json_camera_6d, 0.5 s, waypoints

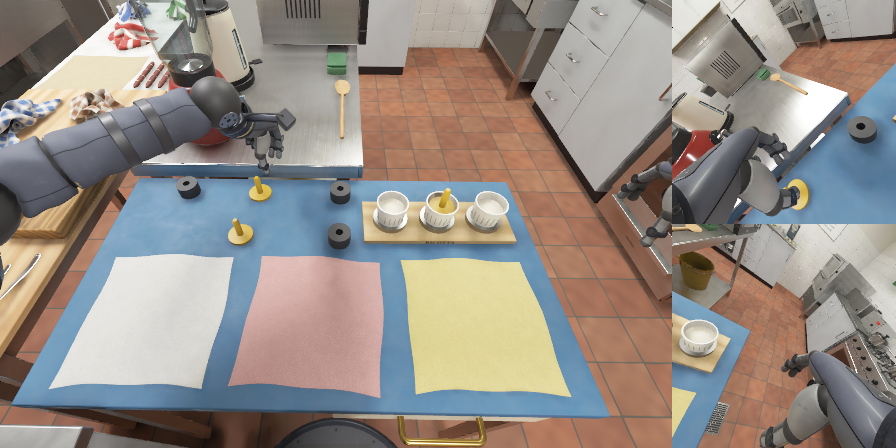R 500 -15 524, 0 62 79, 26 -76 60, 86, tips 15 -4 125, 24 97 126, 6 97 125, -10 40 66, -21 39 60. L -142 -138 690, 0 62 79, -22 77 -60, 38, tips 15 -20 124, 24 -73 125, 7 -73 125, -10 -40 66, -21 -39 60. Base. Head 0 52. Camera 1436, 0 -62 -79
{"right": {"position": [0.500, -0.015, 0.524], "rotation": [-0.965, -0.206, 0.163, 0.263, -0.758, 0.597], "gripper": 0.086, "thumb": [0.015, -0.004, 0.125], "index": [0.024, 0.097, 0.126], "middle": [0.006, 0.097, 0.125], "ring": [-0.010, 0.040, 0.066], "little": [-0.021, 0.039, 0.060]}, "left": {"position": [-0.142, -0.138, 0.690], "rotation": [0.976, 0.168, -0.136, -0.216, 0.767, -0.604], "gripper": 0.038, "thumb": [0.015, -0.020, 0.124], "index": [0.024, -0.073, 0.125], "middle": [0.007, -0.073, 0.125], "ring": [-0.010, -0.040, 0.066], "little": [-0.021, -0.039, 0.060]}, "base": [0.000, 0.000, 0.000], "head": [-0.001, 0.907]}

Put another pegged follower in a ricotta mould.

{"right": {"position": [0.500, -0.015, 0.524], "rotation": [-0.965, -0.206, 0.164, 0.263, -0.758, 0.597], "gripper": 0.086, "thumb": [0.015, -0.004, 0.125], "index": [0.024, 0.097, 0.125], "middle": [0.006, 0.097, 0.125], "ring": [-0.010, 0.040, 0.065], "little": [-0.021, 0.039, 0.060]}, "left": {"position": [-0.186, -0.119, 0.730], "rotation": [0.984, 0.138, -0.112, -0.178, 0.778, -0.603], "gripper": 0.038, "thumb": [0.015, -0.020, 0.124], "index": [0.024, -0.073, 0.125], "middle": [0.007, -0.073, 0.125], "ring": [-0.010, -0.040, 0.066], "little": [-0.021, -0.039, 0.059]}, "base": [0.000, 0.000, 0.000], "head": [-0.001, 0.904]}
